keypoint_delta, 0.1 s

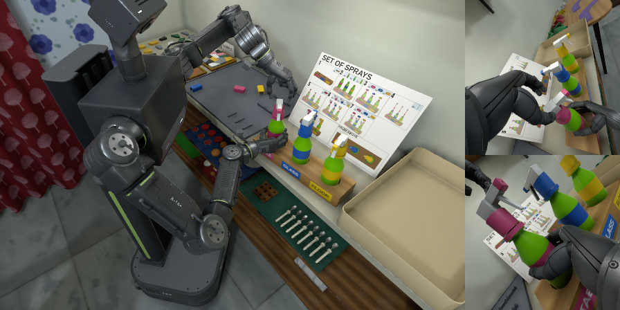R 130 645 761, 39 0 92, 92 0 -39, 50, tips 13 11 104, 18 74 107, 3 73 105, -11 74 102, -23 74 92. L 134 496 751, 5 100 -5, -95 7 30, 44, tips 13 -11 104, 20 -68 106, 5 -68 106, -8 -34 55, -18 -33 50. Base. Camera 1569, -3 71 70, 100 4 0

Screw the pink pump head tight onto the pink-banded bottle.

R500501500514499494486499506t500530493i499493500m500484498r500494500l500500500 L504500503483498503496505521t500500500i500500500r500500500l500500499 B500500500
